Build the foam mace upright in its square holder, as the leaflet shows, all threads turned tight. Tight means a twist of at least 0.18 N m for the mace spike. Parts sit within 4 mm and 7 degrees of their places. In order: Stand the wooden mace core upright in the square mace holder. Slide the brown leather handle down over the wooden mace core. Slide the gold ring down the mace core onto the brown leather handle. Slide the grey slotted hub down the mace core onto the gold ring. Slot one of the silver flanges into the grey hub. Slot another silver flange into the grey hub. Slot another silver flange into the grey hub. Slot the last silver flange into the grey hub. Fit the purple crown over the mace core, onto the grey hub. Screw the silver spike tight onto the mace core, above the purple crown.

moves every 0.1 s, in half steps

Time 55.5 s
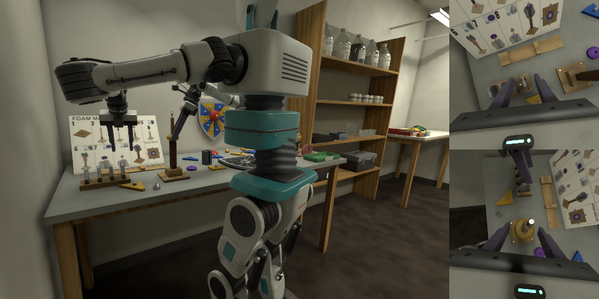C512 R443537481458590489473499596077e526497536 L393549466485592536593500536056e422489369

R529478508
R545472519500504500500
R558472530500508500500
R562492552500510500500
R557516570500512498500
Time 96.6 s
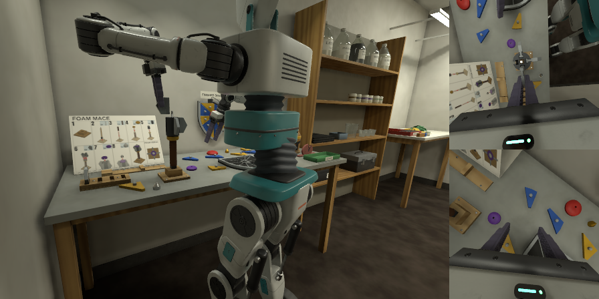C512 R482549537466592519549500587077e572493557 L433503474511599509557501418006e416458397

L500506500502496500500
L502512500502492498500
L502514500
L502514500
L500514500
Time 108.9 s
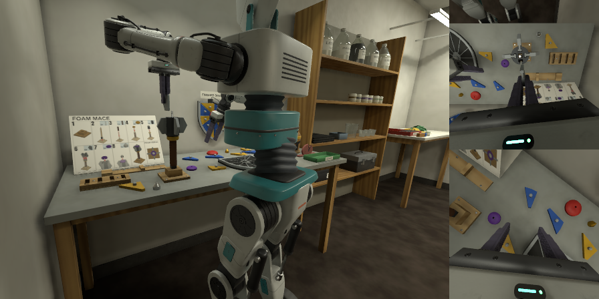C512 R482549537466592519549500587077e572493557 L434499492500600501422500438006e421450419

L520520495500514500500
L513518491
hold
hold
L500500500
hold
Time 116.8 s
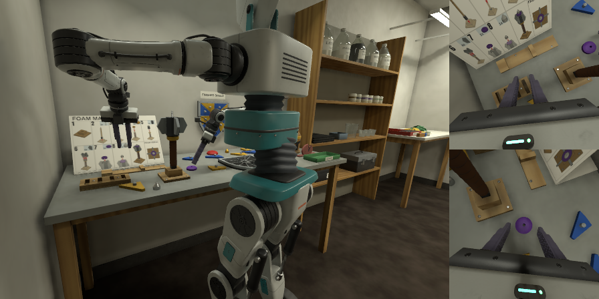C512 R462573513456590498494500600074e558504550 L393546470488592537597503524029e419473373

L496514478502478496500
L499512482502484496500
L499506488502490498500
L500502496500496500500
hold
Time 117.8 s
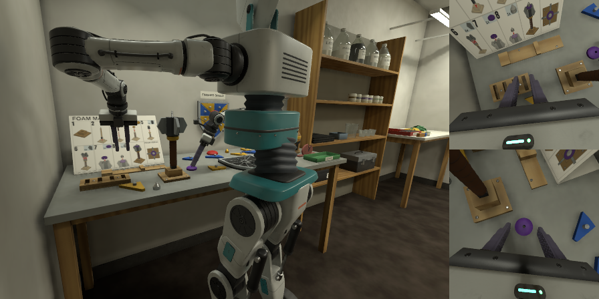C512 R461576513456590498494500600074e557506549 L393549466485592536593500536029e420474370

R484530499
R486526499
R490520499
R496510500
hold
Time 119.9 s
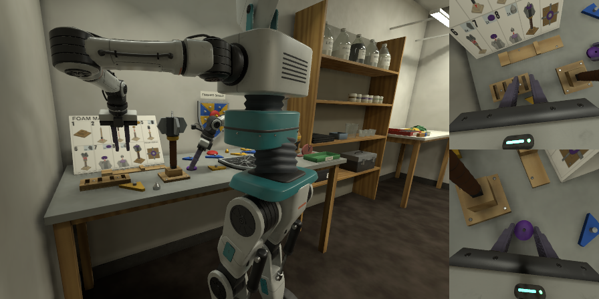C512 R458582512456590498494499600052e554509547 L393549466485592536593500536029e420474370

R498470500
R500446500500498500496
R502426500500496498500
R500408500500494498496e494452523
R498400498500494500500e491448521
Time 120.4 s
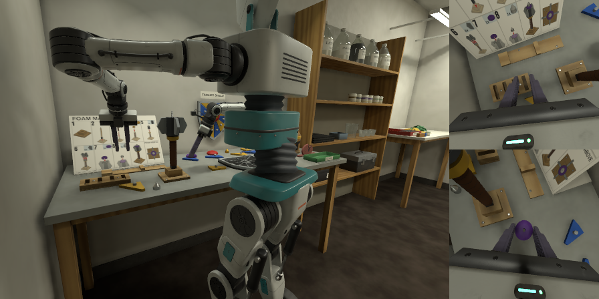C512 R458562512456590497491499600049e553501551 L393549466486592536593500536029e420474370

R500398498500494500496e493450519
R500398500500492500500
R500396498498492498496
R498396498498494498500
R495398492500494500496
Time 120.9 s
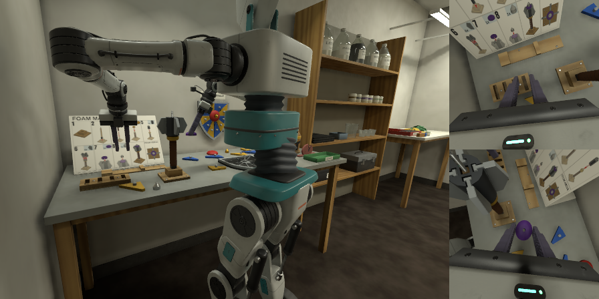C512 R458533512457590493485500599045e551487555 L393549466486592536593500536029e420474370

R491400485500494500500
R486402473500494500496
R479408461500494500500e455444487
R474414450500494500496
R472418442500492500500
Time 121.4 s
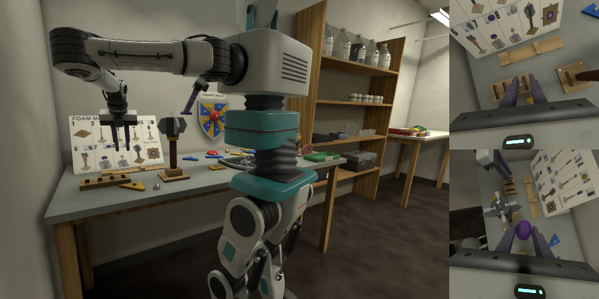C512 R453507501457590491479500598043e540473552 L393549466485592536593500536029e420474370

R465432434500492500506
R461450425500494500500
R461470425500494502500
R463490432500496502506
R475508452
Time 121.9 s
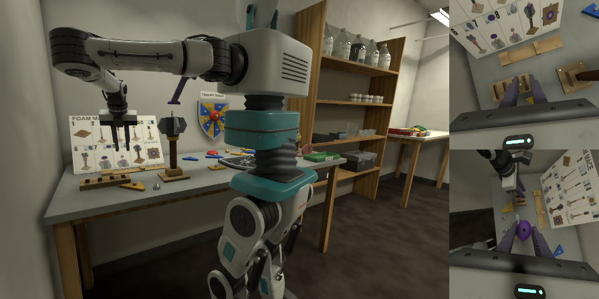C512 R443498482458590489473499596041e523464540 L393549466485592536593500536029e420474370

R486522475498498502500
R495522490
R500510500500500500506
hold
R500500500
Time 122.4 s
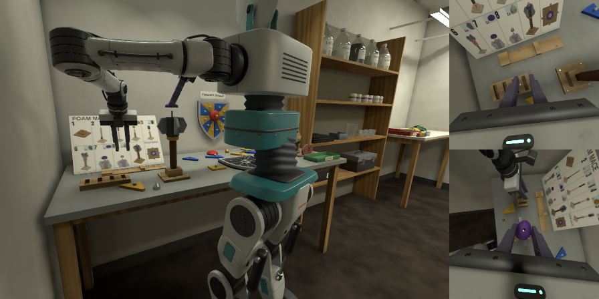C512 R442501480458590489473499596040e521466538 L393549466486592536593500536029e420474370

hold
R500506500
R500514500500500500506
R500518500
R500516500
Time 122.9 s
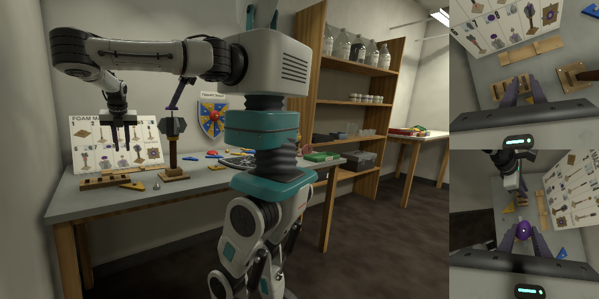C512 R442504480458590489473499596039e521468538 L393549466486592536593500536029e420474370

R500514500
R500512500
R502512502
R500510500502500498506
R500502500502500500506
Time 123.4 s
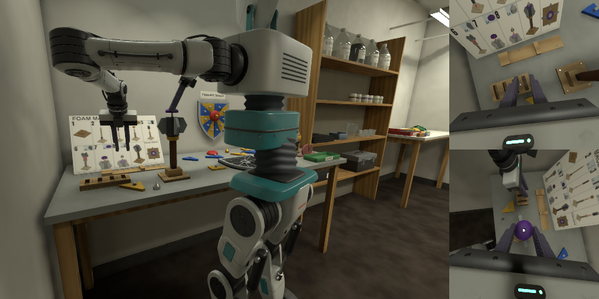C512 R442507480458590489473499596047e521469538 L393549466486592536593500536029e420474370

R500500500500500500506
R500500500500500500506
R500500500500500500506
R500498500500500500506
R500498500500500500506
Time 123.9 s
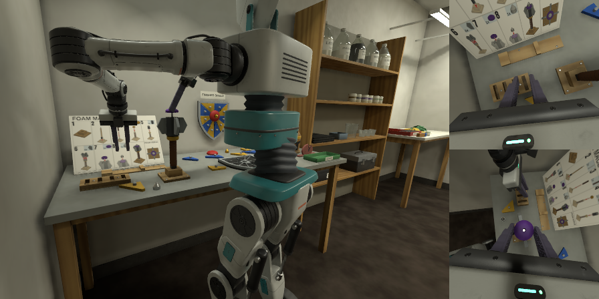C512 R442507480458590489473499596054e521469538 L393549466485592536593500536029e420474370

R500500500500500500506
hold
R500506500500500500506
R500514500
R500518500e502506504
R500518500e504504506
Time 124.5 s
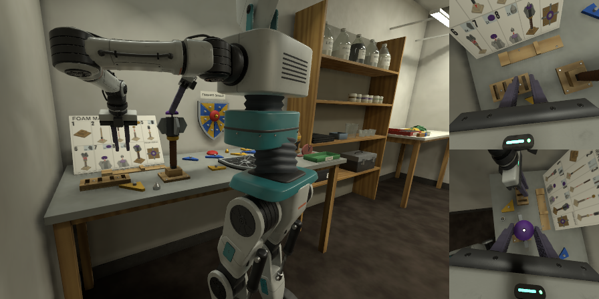C512 R442509480458590489473499596055e522470539 L393549466486592536593500536029e420473370

R500516500
R500514500500500500506
R500510500
hold
hold
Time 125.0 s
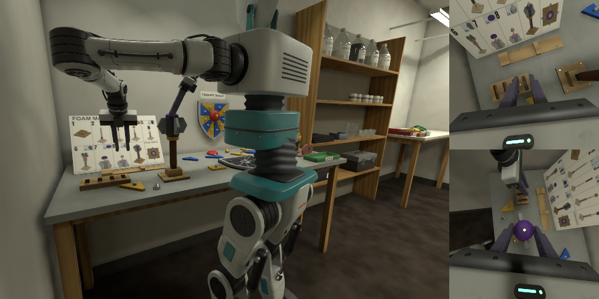C512 R442512480457590489473499596055e522471539 L393549466485592536593500536029e420474370

hold
R500504500500500500520 L500500500500500500521
hold
hold
hold
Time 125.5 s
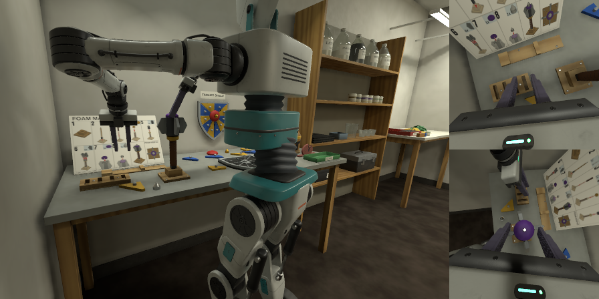C512 R442513480457590489473499596075e522471539 L393549466485592536593500536048e420474370

hold
hold
R504490502 L503504492498498498500
R512472505 L512510475496492496500
R527460518500502498500 L525518458492488495500
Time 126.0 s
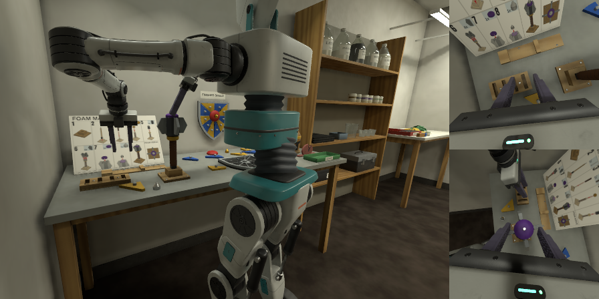C512 R443510481457590489473499596075e523470540 L394550464486593534592500539050e420474368

R545458541500506498500 L536526443489484493500
R555468564500508498500 L548532440487480489500
R560486580500508496500 L558534442483476487500
R561500590500508496500 L566536447481474487500
R561510592500508498500 L573538457483476487500
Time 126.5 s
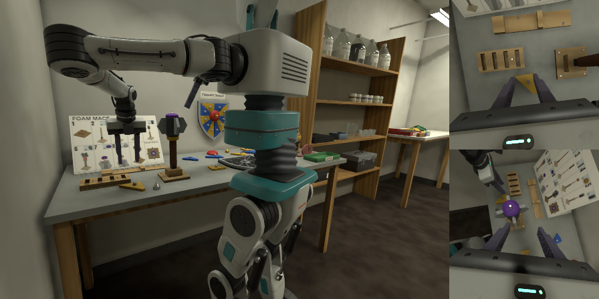C512 R458503499458591492480499598075e538469551 L408558448490598519582498557050e423475363

R561522590500508496500e587514540 L576536471483476489500e493506515
R558532586502508496500 L581534482483476489500e486506533
R554542584502508496500 L576530493485478489500
R552550581500508496500 L566526499487482489500
R549550573500508498500 L552520502489486493500
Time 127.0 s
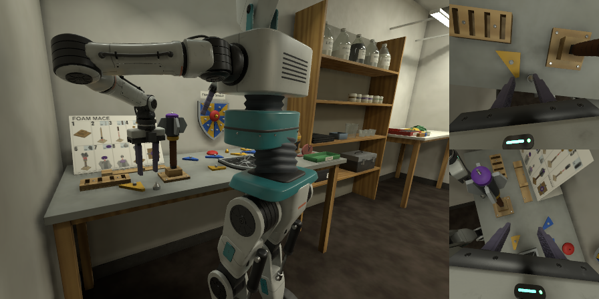C512 R472511521460591495486500599075e563476560 L427567444496600505569499572050e420478370

R543544563502506498500 L540516505494490494500
R532534550502504498500 L526510504496494496500
R523526534500504498500
R513516519
R507506508
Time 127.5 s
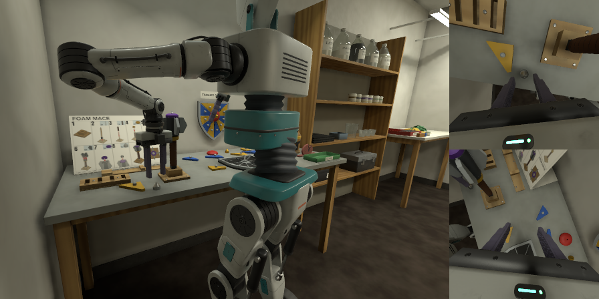C512 R482521535461592497491500600075e577480560 L435570445499600500564501577050e419480375

hold
L500500500
hold
L500510500
L500530500
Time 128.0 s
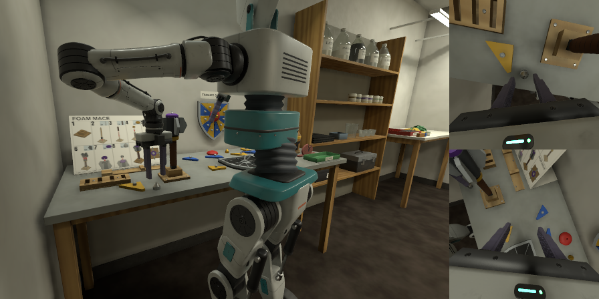C512 R482522535461592497491500600075e577480560 L435571445500600500564500577050e419480375

L500544500
L500548500
L500542500
L500534500
L498522500
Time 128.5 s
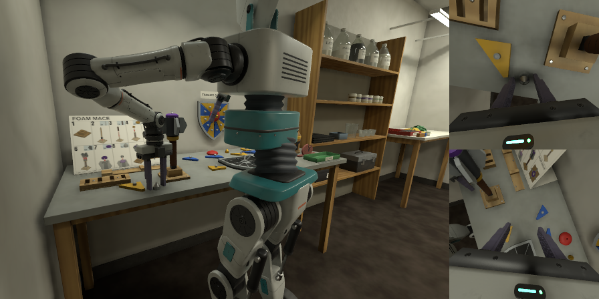C512 R482521535461592497491500600075e577480560 L435582445500600500564501577050e419485378

L500510500
hold
hold
L500498500500500500471
hold
hold
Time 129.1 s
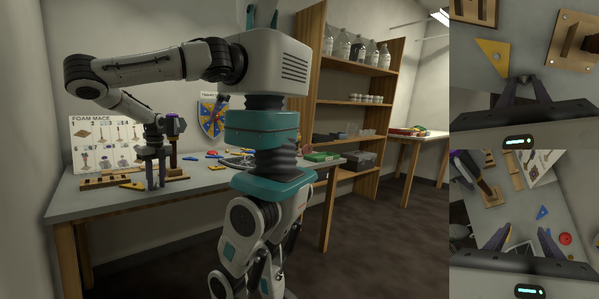C512 R482522535461592497491500600075e577480560 L435583445500600500564500577030e419485378

hold
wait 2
L500498500500500500492
L498480494500496500500
L497458488500492500500e500474478
L496430478500482500500
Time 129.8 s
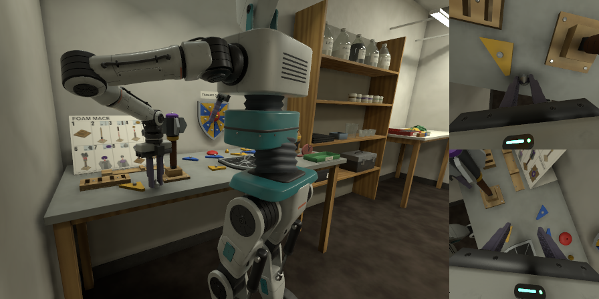C512 R482521535461592497491500600075e577480560 L434579443500600500562500578027e419483375

L494410472500472498500
L496398472500468498500
L498394474498466500500
L507394485498464500500
L518394497498464498500
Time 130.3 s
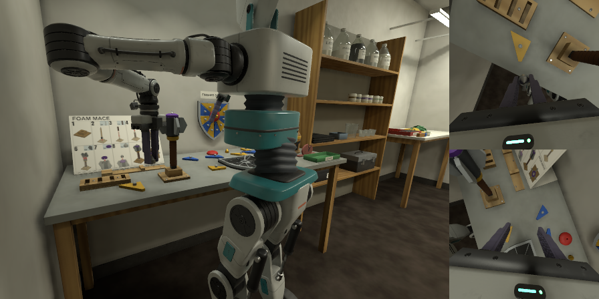C512 R482522535461592497491500600075e577480560 L434551437500600500535500594027e422473363

Re500502500 L529398510498464498500e493468515
L538404523500464500500
L547410537500464500500
L551414546498464498500
L548418557498464498500
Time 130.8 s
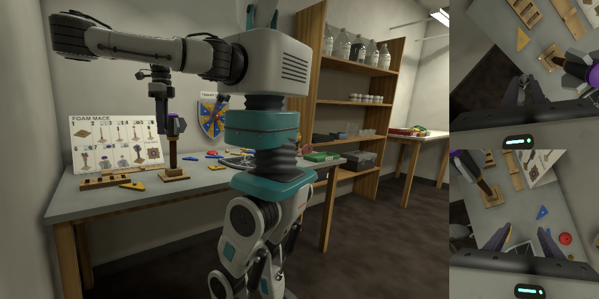C512 R482522535461592497491500600075e577480560 L445524444500600500501500600027e418464375

L541422563500464500500e488448591
L523428573502464500500
L504436582502464500500
L484446589500464498500
L472456592502466500500
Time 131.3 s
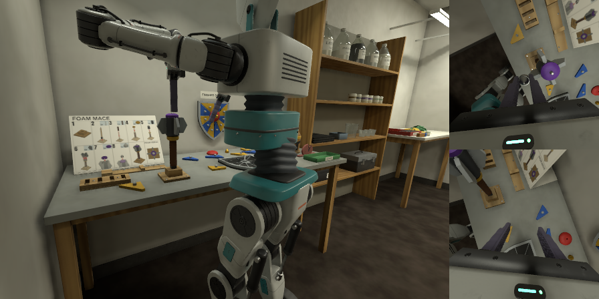C512 R482521535461592497491500600075e577480560 L449505465501600499467501594027e417452399

L468466582502470502500
L471478570502476502500
L479502544502486502500
L489522521502494502500
L496520506
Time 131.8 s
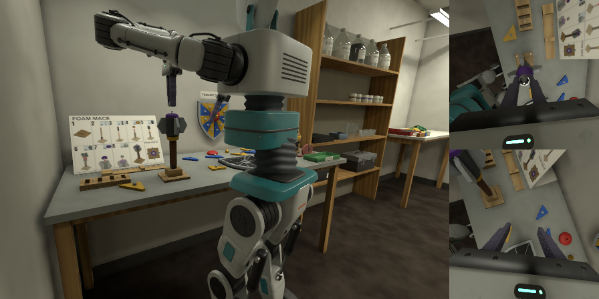C512 R482522535461592497491500600075e577480560 L443502481500600500450501587027e419450411

L498506500500500500500
L500500498
L500500500
L500502500
L500508500
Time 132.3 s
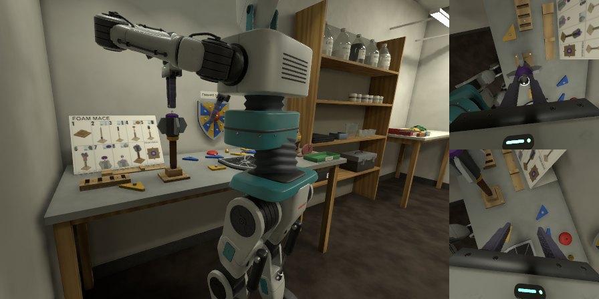C512 R482522535461592497491500600075e577480560 L443504481500600500450500587027e419451411

L500514500
L500514500
L500512500
L500512500
L500510500
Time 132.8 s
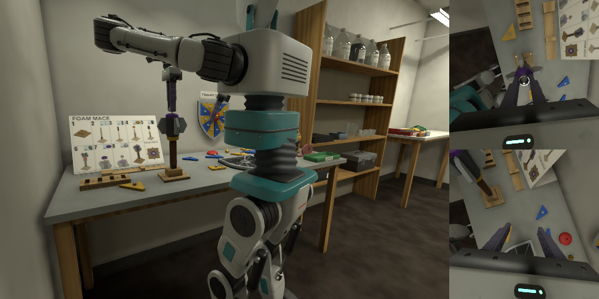C512 R482522535461592497491500600075e577480560 L443507481500600499450501587027e419452411

L500506500
hold
hold
hold
L500502500500500500490
L500504500500506500500
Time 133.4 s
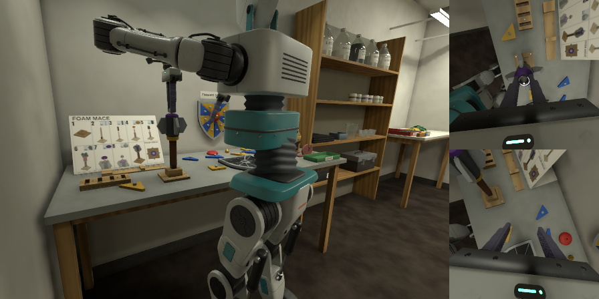C512 R482521535461592497491500600075e577480560 L443508481500600500450500587027e418453411

L500506500500544500500e500500500
L500506500500586500500
L500506500500604500500
L500506500500608500500
L500506500500608500500e498512502
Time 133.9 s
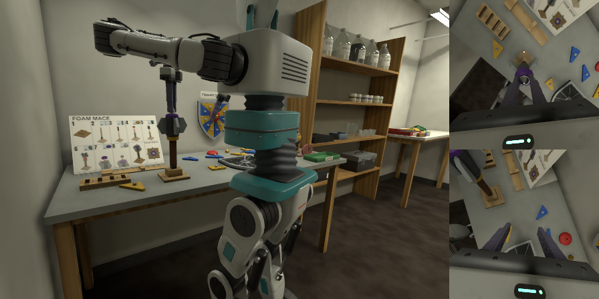C512 R482522535461592497491500600075e577480560 L443508481500600500521500598027e418455412

L500506500500608500500
L500506500500608500500
L500506500500608500500
L500506500498608500500e498508500
L500506500498608500500
